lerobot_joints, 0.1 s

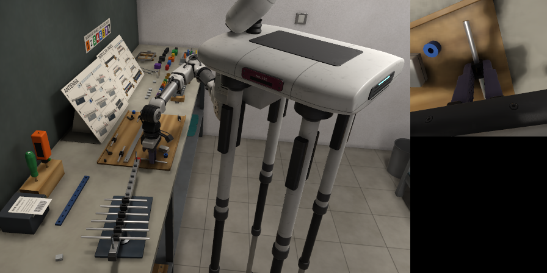R joints 31 97 -105 139 83 -75 78, 487 187 23, 0 1 -100, -51 86 1, 15. Torso joints 678. Base. Camera -476 970 917, 55 -64 -53, -74 -67 4
{"j1.pos": 30.8, "j2.pos": 96.8, "j3.pos": -104.9, "j4.pos": 139.5, "j5.pos": 83.0, "j6.pos": -74.8, "j7.pos": 78.1, "grip.pos": 14, "t1.pos": 678.2, "forward.pos": 0.0, "left.pos": 0.0, "turn_left.pos": 0.0}

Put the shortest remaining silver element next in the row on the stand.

{"j1.pos": 31.2, "j2.pos": 97.5, "j3.pos": -103.2, "j4.pos": 139.9, "j5.pos": 84.7, "j6.pos": -75.4, "j7.pos": 77.8, "grip.pos": 0, "t1.pos": 678.3, "forward.pos": 0.0, "left.pos": 0.0, "turn_left.pos": 0.0}
